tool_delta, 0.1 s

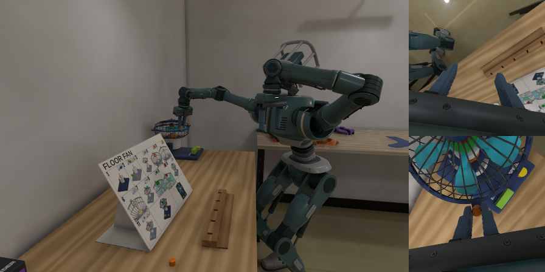R -143 286 1490, -15 97 20, 82 1 58, 17. L 244 175 901, -1 100 0, -87 0 -50, 68. Base. Camera 507, 0 23 97, 100 0 0

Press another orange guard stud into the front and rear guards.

R498500505500500500483 B500500500
